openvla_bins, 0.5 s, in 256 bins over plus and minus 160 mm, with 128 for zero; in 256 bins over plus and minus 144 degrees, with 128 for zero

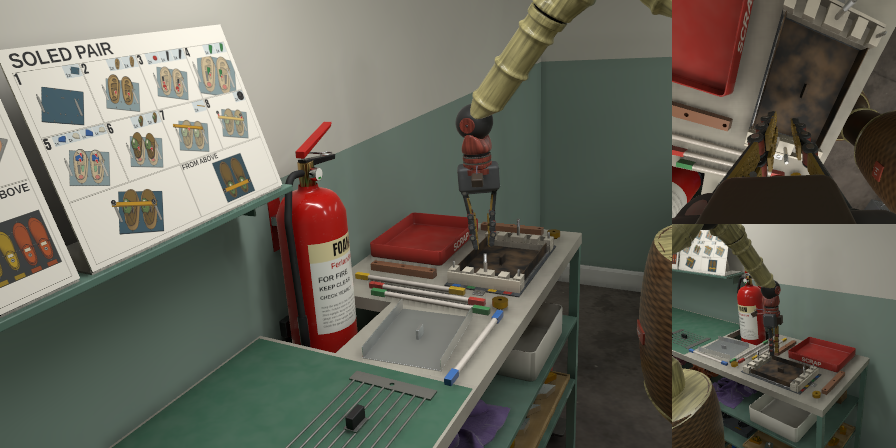R 347 33 1536, 14 94 31, 97 -8 -21, 22. Base. Camera 645, -9 -94 -32

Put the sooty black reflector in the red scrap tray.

167 139 158 130 142 135 43 128 128 128
